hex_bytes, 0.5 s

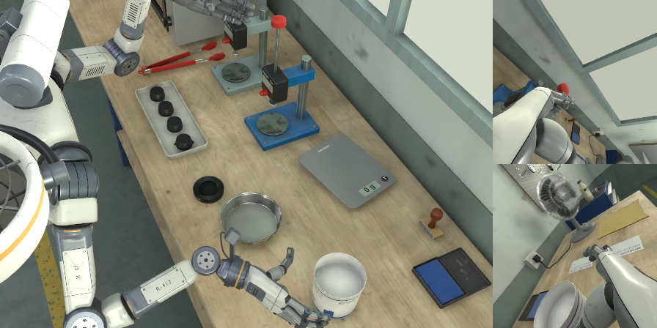R 143 1024 581, 90 25 35, 36 0 -93, 96, tips 15 -36 106, 21 129 107, 4 130 108, -13 131 105, -30 123 85. L -31 718 1099, 61 -1 -80, -74 -38 -56, 96, tips 15 12 123, 21 -106 124, 4 -106 125, -13 -107 122, -28 -104 102. Camera 2031, 1 75 66, 100 -1 0

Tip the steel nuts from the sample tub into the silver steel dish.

6AA7BF9EE8008008000007FE85E8527FF78187080078F86380179B859821793875800800800800800800000800800800800800800800800800800800800800800800
